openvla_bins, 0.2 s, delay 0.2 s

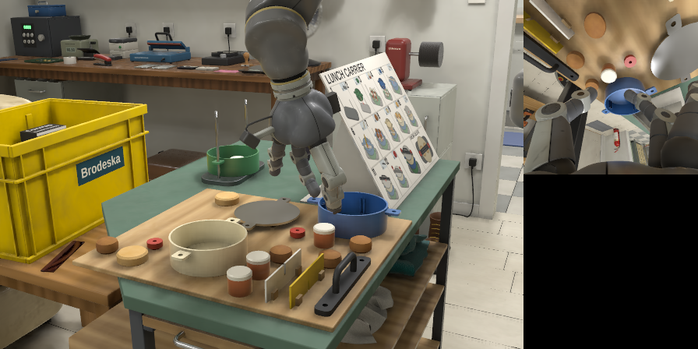R 98 28 951, 28 86 42, -36 -31 88, 47, tips 0 -36 176, 30 125 157, 0 34 178, -30 124 157. Base. Camera 415, -2 -95 -30

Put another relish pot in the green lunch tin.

128 128 128 128 128 128 78 128 128 128 128 128 128 128 128 128 128 128 128 128 128 128
